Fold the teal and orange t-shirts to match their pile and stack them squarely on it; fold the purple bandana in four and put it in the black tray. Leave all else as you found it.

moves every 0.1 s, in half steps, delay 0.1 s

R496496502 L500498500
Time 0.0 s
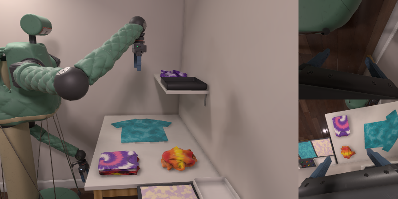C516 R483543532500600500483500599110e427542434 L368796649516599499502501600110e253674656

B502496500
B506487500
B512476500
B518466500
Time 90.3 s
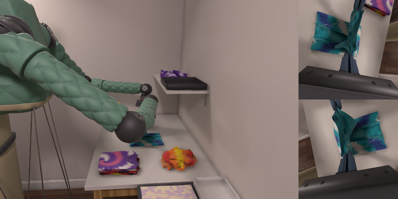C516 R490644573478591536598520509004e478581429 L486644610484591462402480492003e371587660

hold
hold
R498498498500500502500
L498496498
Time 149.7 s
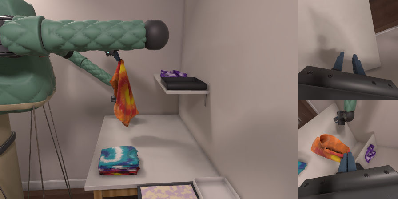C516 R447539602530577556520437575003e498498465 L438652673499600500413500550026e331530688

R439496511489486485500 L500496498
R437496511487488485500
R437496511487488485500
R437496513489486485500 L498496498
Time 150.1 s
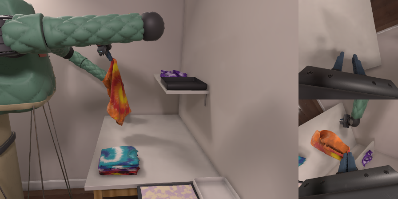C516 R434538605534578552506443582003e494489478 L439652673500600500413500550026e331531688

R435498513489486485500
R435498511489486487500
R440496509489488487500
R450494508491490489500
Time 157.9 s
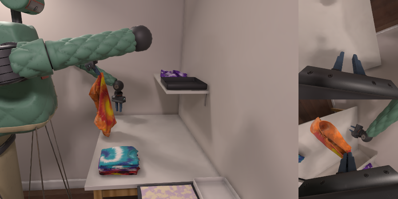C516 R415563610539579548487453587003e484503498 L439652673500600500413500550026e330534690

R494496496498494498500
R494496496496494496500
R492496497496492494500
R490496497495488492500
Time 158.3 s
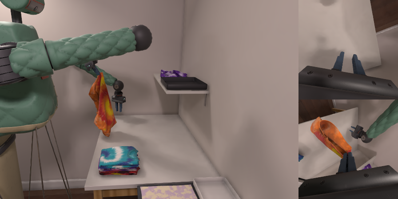C516 R414563609538579548482455588003e484502498 L439652673500600500413500550026e330534690

R490496495493486492500
R490496495491486493500
R492496497491486493500
R492496497493486492500
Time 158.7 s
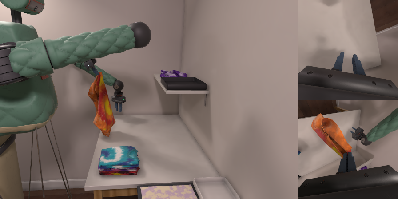C516 R412563609538579548471461588003e482498499 L439652673500600500413500550026e330534690

R492496497493486492500
R494496496493486492500
R494496496493484490500
R494496496491484491500
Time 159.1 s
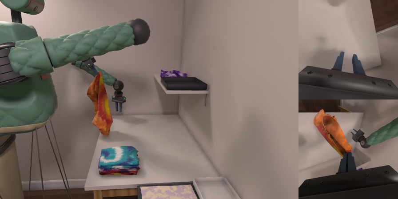C516 R411563609537580548460468586003e481495499 L439652673500600500413500550026e330534690

R494496498491486493500
R496498498493486492500
R498498496493486492500
R498496496493486492500
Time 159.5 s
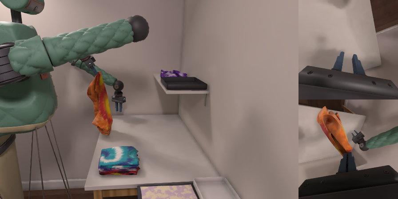C516 R411563609537580547449475582003e480492499 L439652673500600500413500550026e330534690

R496496496493486492500
R496496498493486492500
R498498498491486493500
R500502498494490494500
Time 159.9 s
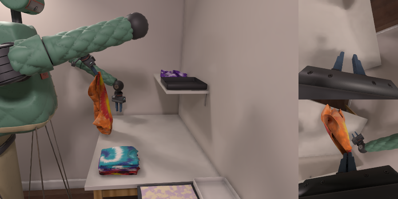C516 R411563609537581547439483577003e479489499 L439652673500600500413500550026e330534690

R502510498496494496500
R510524497
R516538499498498500500
R522548500498498502500
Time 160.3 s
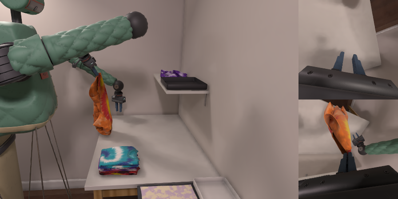C516 R413567610536581545436487575003e480491499 L439652673500600500413500550026e330534690

R524552502498500502500
R524548502
R524542502498500500500
R526536502498500500500
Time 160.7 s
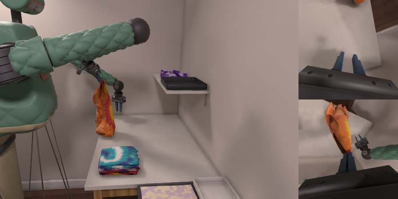C516 R418579611535582544436487575003e482497499 L439652673500600500413500550026e330534690

R524534500500502502500
R528534500500502502500
R530532502
R532532502498500502500
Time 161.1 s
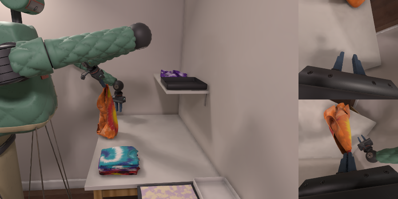C516 R425587612535583543437487576003e484502497 L439652673500600500413500550026e330534690

R530532502
R532530504500502500500
R534530503500502500500
R534526503
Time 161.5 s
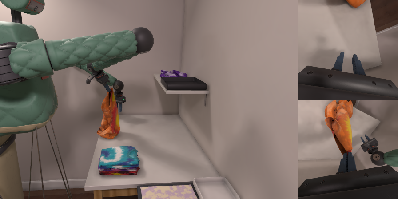C516 R432595613534584542437487577003e486507495 L439652673500600500413500550026e329534690

R536526503500500502500
R534522501
R528516500500502500500
R518510501
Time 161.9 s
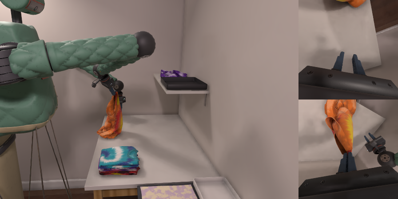C516 R440600614533584542438486577003e488511492 L439652673500600500413500550026e329534690

R512506501500500500500
R506502498
hold
hold
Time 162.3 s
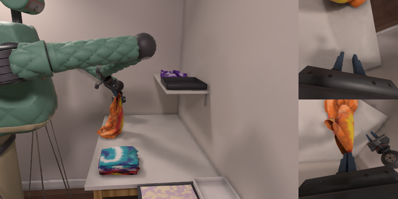C516 R443602615533585542438486577003e489512492 L439652673500600500413500550026e329534690

hold
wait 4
R504504500
R512512499
R520520500498502502500
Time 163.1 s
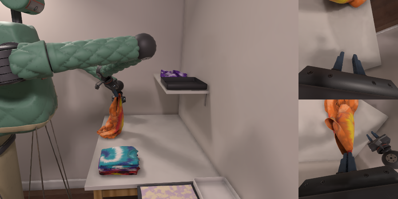C516 R444604615533585542438486577003e489513491 L439652673500600500413500550026e329534690

R526526502
R534534503500502502500
R542540503500502502500
R544542503498502502500
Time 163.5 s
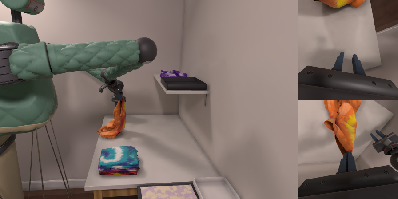C516 R452612616532586540440485579003e490518490 L439652673500600500413500550026e329534690

R544542505498502502500
R544544505500502502500
R544540503500502502500
R544540503500502502500
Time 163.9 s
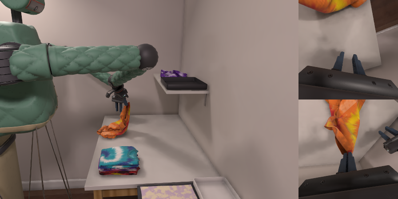C516 R462622618531587539442485580003e491524488 L439652673500600500413500550026e329534690

R544542503498502502500
R544540505498502502500
R544538505500502502500
R544540505500502502500
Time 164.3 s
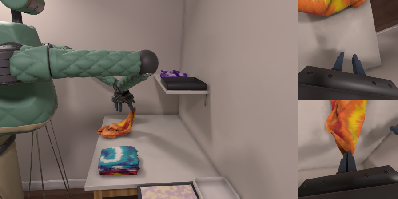C516 R473631619530588538443484581003e492531488 L439652673500600500413500550026e329534690

R546540502498502502500
R546540502498504502500
R548540504500504502500
R546538504500504502500
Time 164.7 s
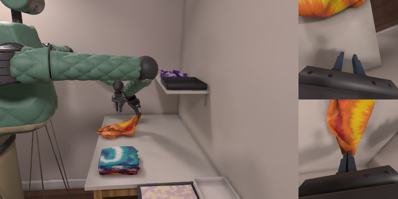C516 R483641621529589536446484582003e491538488 L439652673500600500413500550026e329534690

R546540502498504502500
R548538502498504502500
R548538502500502504500
R548536502500502502500
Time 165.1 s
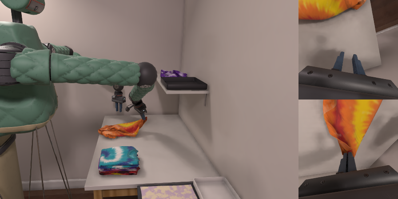C516 R494650622527590534448483584003e490545489 L439652673500600500413500550026e329534690

R550536502500504502500
R548534504498504502500
R550532504498504502500
R552534504498504504500
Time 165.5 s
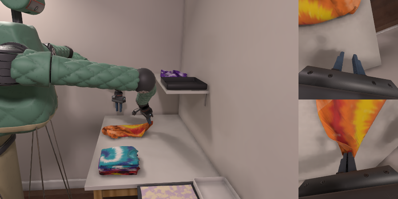C516 R505659623526591533451483585002e488552491 L439652673500600500413500550026e329534690

R552532502500506504500
R550530502500506502500
R552528504498504502500
R546524502498504502500
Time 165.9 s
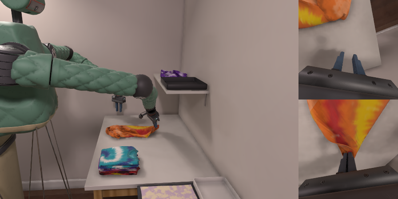C516 R517667625524592531454483587002e485560494 L439652673500600500413500550026e329534690

R538518501500504502500
R526512500
R520508498500502500500
hold
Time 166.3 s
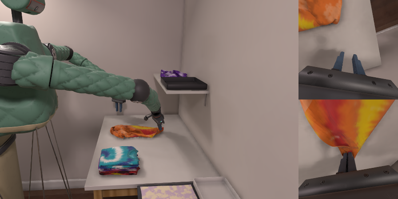C516 R524671625523592530456482588002e482564497 L439652673500600500413500550026e329533690

hold
R498496498
hold
hold
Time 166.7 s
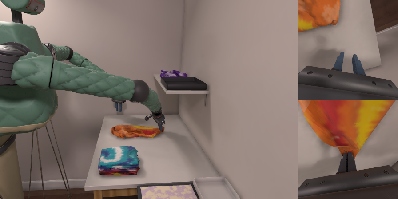C516 R525671625524592530457482588002e482565497 L439652673500600500413500550026e329533690

hold
R500494496500502500538
R500492498
R500486498500500500500
R500482498
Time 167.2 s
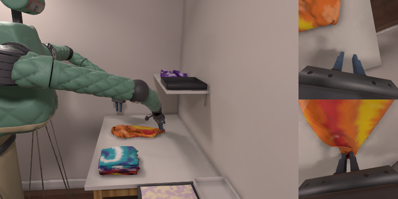C516 R525670626523593530457482589033e482564497 L439652673500600500413500550026e329533690

R502474496
R500470494
R500476494
hold
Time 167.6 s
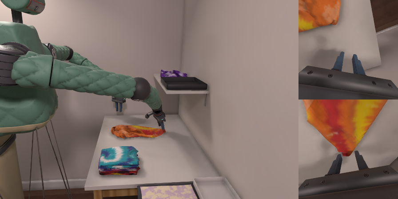C516 R526665625524592530457482589040e484561496 L439652673500600500413500550026e329533690

hold
hold
R499488488498502502500 L507496489500504498518
R498476476498506504500 L516496479500510498500
R501466462498510504500 L527494466500516500500
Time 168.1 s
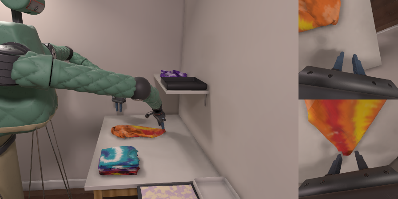C516 R526664624523593529458483589040e485559494 L440652671500600500415500552026e330536690

R500462452498512506500 L537494459502520500500
R501462440499516510500 L548496448502526500500
R500468428497518510500 L557496439500532500500
R502482422495518508500 L559496437500532500500
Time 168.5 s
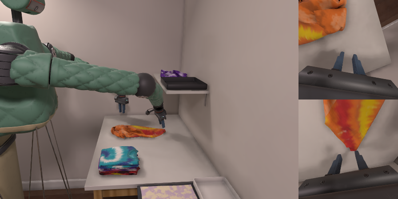C516 R526657613521594526469482593040e492552482 L449651662500600500425500566030e334554688

R502492418492516507500 L561496435500532500500
R500498418490514505500 L559496437500532500500
R501498414490514503500 L561496435500534500500
R499500414492514503500 L559494435502532500500
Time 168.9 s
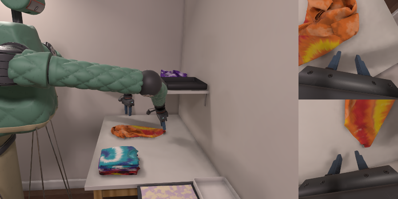C516 R527656595519597518481486597040e496548470 L463651649500600500444500583044e346573684

R499498414492514503500 L559496435502532498500e574570472
R499498412490514505500 L561496435500532498500
R499500412490514505500 L557494437500532500500
R498500420492512503500 L550494446500528500500
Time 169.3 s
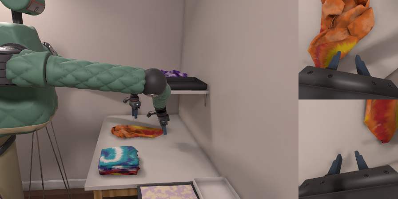C516 R527656576518598510492492599040e499545457 L477651635500600500465500594044e360586678

R497500432494510502500 L543496455500524500500
R498498448494508502500e501498484 L529498466500518500500
R499498462 L520496476500512498500
R496498480498502500500 L511496487
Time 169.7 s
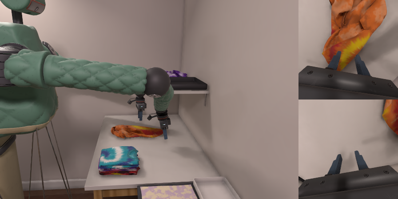C516 R528657563517598504499496600040e500542449 L485651626500600500481500598044e368590674

hold
L498496498502500500500
hold
hold
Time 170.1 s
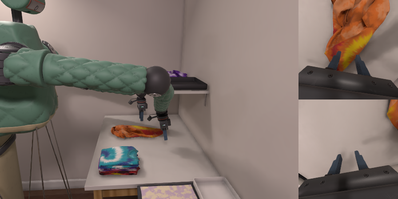C516 R527657562517598503499497600040e500542449 L487651625501600500483500599044e369591674

L505496490500500500494
R498496498 L512498479
L522500470500502500500
L529504464
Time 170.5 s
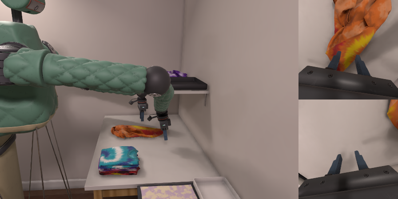C516 R527657562517598503499497600040e500542449 L489651622500600500483500599038e373593672

L535510457500504500500
L538516451500504500500
L534520453500504500500
L531524459500504500500
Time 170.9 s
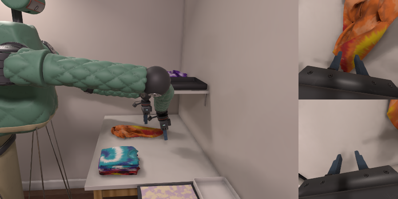C516 R527657562517598503499497600040e500542449 L497655613500600500486500599038e382600665

L527526464500504498500
L526532468502504498500
L520536474502504500500
L516538479500502500500
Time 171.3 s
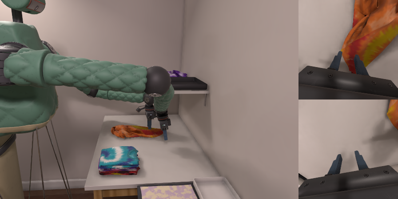C516 R527657562517598503499497600040e500542449 L503662606500600500489500599038e388605659

L513538485
L507536489
L503528492
L502520494
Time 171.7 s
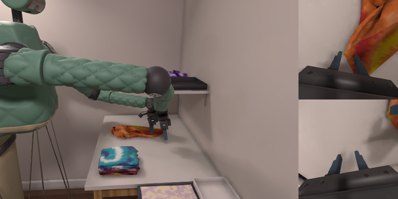C516 R527657562517598503499497600040e500542449 L506670604500600500489500599038e390608656

L502508498
hold
hold
L498496498
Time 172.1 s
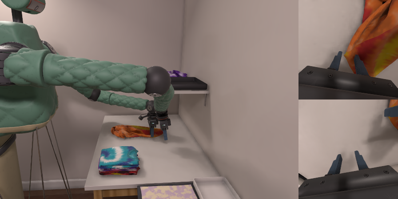C516 R527657562517598503499497600040e500542449 L506673603500600500490500599038e390609655

hold
L498504498
L498512498
L498514498
L500514498
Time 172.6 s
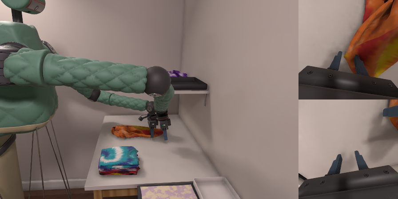C516 R527657562517598503499497600040e500542449 L506675603500600500490500599038e390610654

hold
hold
L498496498
hold
L498496498500500500488
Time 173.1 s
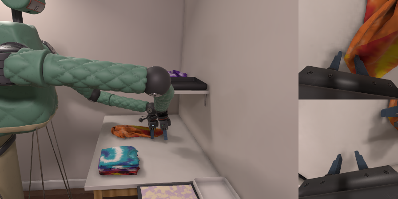C516 R527657562517598503499497600040e500542449 L506677603500600500490500599038e390610654

L498496500
L498496502
L498496502
hold
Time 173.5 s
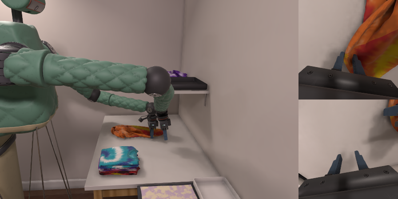C516 R527657562517598503499497600040e500542449 L506676604500600500490500599026e390610654

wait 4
L498496500500500500490
L498496502500500500490
L498498502500500500490
hold
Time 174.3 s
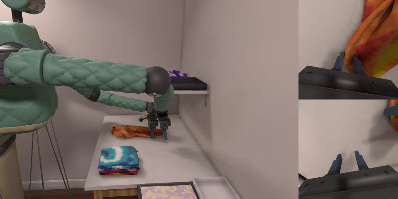C516 R527657562517598503499497600040e500542449 L506676605500600500490500599017e390610654

L498496498500500500495
hold
hold
hold
L498496500502500500489
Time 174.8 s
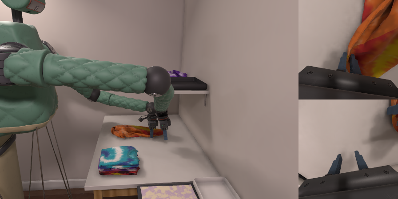C516 R527657562517598503499497600040e500542449 L506676605500600500490500599011e390610655

hold
hold
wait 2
L500492500
L500486500
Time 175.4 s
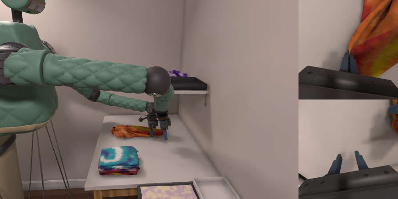C516 R527657562517598503499497600040e500542449 L506676605500600500490500599002e390610655

L498478502500500498500
L498472504500502498500
L501468510
L503464516500502498500
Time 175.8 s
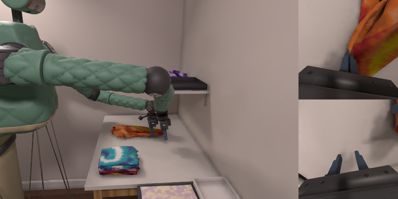C516 R527657562517598503499497600040e500542449 L506672606501600500490500600002e389608656

L504462524500504496500
L504462530500506496500e505478516
L505466536500506496500
L505468542500506496500
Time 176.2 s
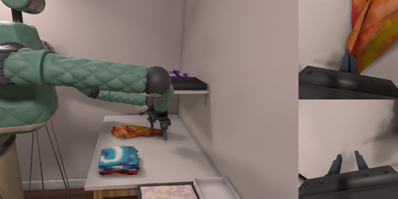C516 R527657562517598503499497600040e500542449 L507665612503600500493500600002e388603661

L508468548500506494500
L510472547500508494500
L508476554500510494500
L508480556499510492500
